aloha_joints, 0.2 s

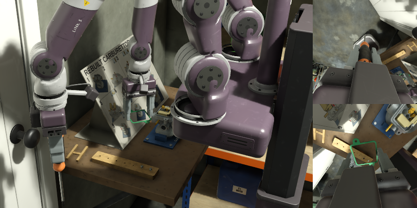R joints -29 28 34 111 -2 7 76, 325 -43 154, 0 0 -100, -71 -71 0, 66. L joints 38 7 35 104 0 34 0, 321 392 280, -1 0 -100, 61 -79 0, 32. Torso joints 835. Base. Camera -191 1050 852, 34 -81 -48, -92 -40 3
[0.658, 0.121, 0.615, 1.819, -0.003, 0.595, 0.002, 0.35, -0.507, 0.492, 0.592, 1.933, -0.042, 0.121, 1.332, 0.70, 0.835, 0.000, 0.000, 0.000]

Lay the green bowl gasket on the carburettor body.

[0.657, 0.121, 0.614, 1.819, -0.005, 0.595, 0.004, 0.25, -0.386, 0.443, 0.650, 2.034, -0.028, 0.021, 1.328, 0.69, 0.835, 0.000, 0.000, 0.000]
